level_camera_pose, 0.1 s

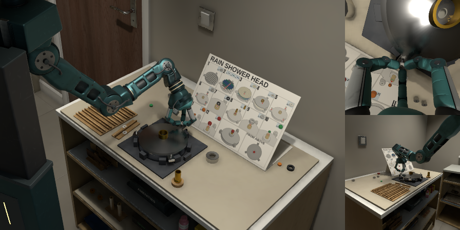R 73 1108 1379, 10 99 -4, -74 10 66, 12, tips 0 -16 136, 12 7 136, -12 7 137. Base. Camera 1171, 2 61 79, 100 -3 0
R518777595510599496426510566012t500500500i500500500m500500500 B500500500

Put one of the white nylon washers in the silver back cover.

R519777595510599496426510566008t500502498i499498499m502499499
